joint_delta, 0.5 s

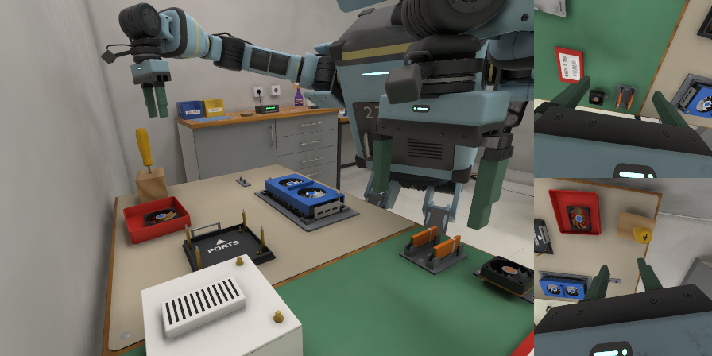R joints 144 52 -107 67 103 -98 14, 584 -449 234, 0 1 -100, 0 -100 -1, 50. L joints 119 32 -82 86 -91 97 -146, 571 173 138, 0 0 -100, -35 -94 0, 110. Torso joints 375. Base. Camera 912 239 274, -69 -65 -32, -67 74 -6

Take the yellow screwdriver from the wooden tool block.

R461435511299481494325500 B500500500
